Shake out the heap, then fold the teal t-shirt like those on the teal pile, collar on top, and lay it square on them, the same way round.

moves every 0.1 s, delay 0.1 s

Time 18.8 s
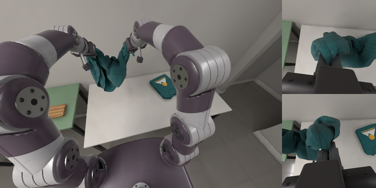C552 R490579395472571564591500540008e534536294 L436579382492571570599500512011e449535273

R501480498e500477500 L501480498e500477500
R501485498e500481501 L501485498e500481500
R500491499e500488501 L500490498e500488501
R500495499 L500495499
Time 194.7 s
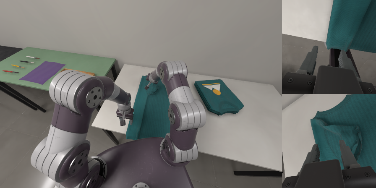C552 R524658413494578563591529472050e535565328 L480662319498599488598500481053e466547290

R492495481495493498500 L476494513506499499500
R493498479494493497500 L476495513506499499500
R495500478494492497500 L476495512505499500500
R496501478493492497500 L477496511505499500500
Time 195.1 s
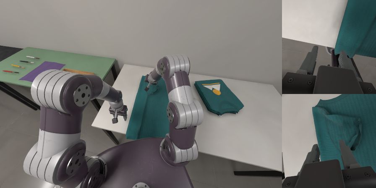C552 R521657406490582556595525480050e534558328 L469659325500600497598499482053e460545288

R497502476493492496500 L478496512505499500500
R498505474492492495500 L477496513506498500500
R499504474491492494500e498495496 L476496514506498499500e488499501
R500503474491492494500 L476497514506499499500
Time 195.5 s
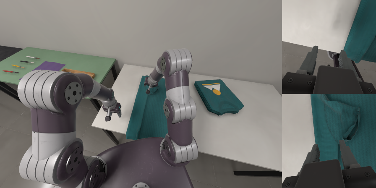C552 R519659396488588547598519490050e533553327 L460659331501600504599500484053e455545288

R504504469491491493500 L476499514506499500500
R505500470492491493500 L477497515506499500500
R504503471491491494500 L477499515506498500500
R504503472491490494500 L477499516506497500500
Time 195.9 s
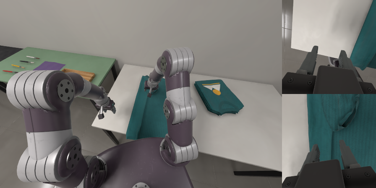C552 R520660385491593535600510500050e533551324 L450657337502599512599500486053e450545288

R505502471491490494500 L477499517507496500500
R506501471491491494500 L478499517507496500500
R507501470490491494500 L478499518507496500500
R507502469490490494500 L478499518507496500500
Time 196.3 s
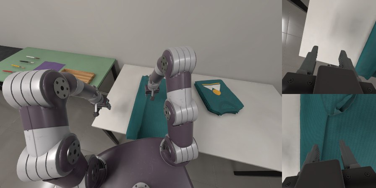C552 R522661373495598521599502514050e533548321 L440657344502598521600500491053e445546290

R508501469489489494500 L478499518507496500500
R508500469489489495500 L479499518506497500500
R509500468489489495500 L479499519506496500500
R509501467489488495500 L480498519507496500500
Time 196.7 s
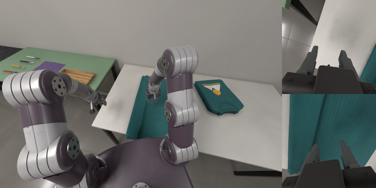C552 R525662360502600506596497529050e533547319 L431657353501595530600500496053e441548292

R509499466488487495500 L479498519507496500500
R508499466487488496500 L480498518507497500500
R507499471489490497500 L483499516506497500500
R505499478491492499500 L487498512505497500500
